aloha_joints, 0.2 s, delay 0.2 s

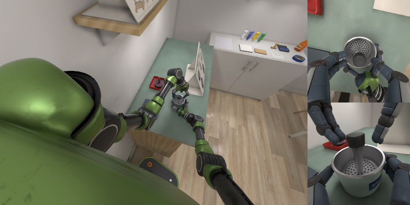R joints -22 25 39 95 -60 -17, 645 160 46, 73 65 -20, 67 -75 -1, 96, tips 0 -57 145, 12 56 146, -12 57 146. L joints 1 26 79 37 -89 116, 648 165 110, 0 0 -100, 37 -93 0, 56, tips 0 38 145, 12 -35 146, -12 -35 146. Torso joints 718. Base. Camera 91 39 850, 45 30 -84, 55 -83 0
[0.017, 0.457, 1.383, 0.644, -1.553, 2.017, 0.45, 0.000, 0.038, 0.145, 0.012, -0.035, 0.146, -0.012, -0.035, 0.146, -0.387, 0.435, 0.680, 1.666, -1.040, -0.305, 0.76, 0.000, -0.057, 0.145, 0.012, 0.056, 0.146, -0.012, 0.057, 0.146, 0.718, 0.000, 0.000, 0.000]

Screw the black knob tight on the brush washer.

[-0.009, 0.425, 1.435, 0.519, -1.424, 2.289, 0.37, 0.000, 0.029, 0.145, 0.012, -0.027, 0.146, -0.012, -0.028, 0.146, -0.386, 0.435, 0.671, 1.660, -1.036, -0.310, 0.65, 0.000, -0.031, 0.145, 0.012, 0.035, 0.147, -0.012, 0.036, 0.147, 0.718, 0.000, 0.000, 0.000]
